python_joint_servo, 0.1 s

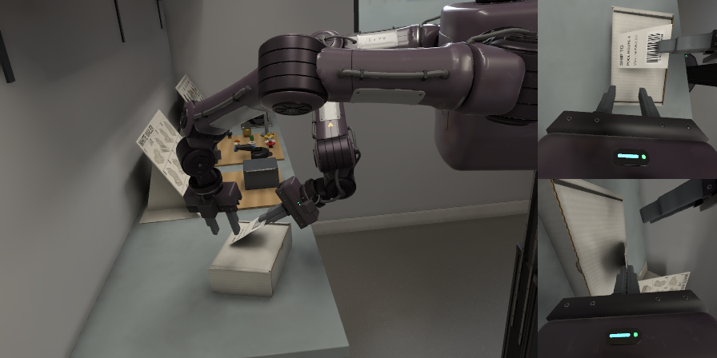R joints 91 4 -130 105 -69 -67 111, 517 -36 986, 87 -1 -49, 49 0 87, 0. L joints 98 14 -122 65 -52 33 56, 587 49 1006, -8 -31 -95, -100 6 7, 41. Torso joints 847. Base. Camera 267 874 1476, 23 -90 -38, -97 -21 -8
right.servo_j([1.596, 0.064, -2.266, 1.825, -1.210, -1.173, 1.936])
right.gripper.move(0.000)
left.servo_j([1.717, 0.249, -2.131, 1.136, -0.905, 0.583, 0.980])
left.gripper.move(0.041)
torso.move(0.847)
base.move(0.000, 0.000, 0.000)

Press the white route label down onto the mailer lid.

right.servo_j([1.552, 0.061, -2.280, 1.804, -1.186, -1.207, 1.920])
left.servo_j([1.664, 0.068, -2.162, 0.979, -0.944, 0.577, 1.038])
left.gripper.move(0.001)
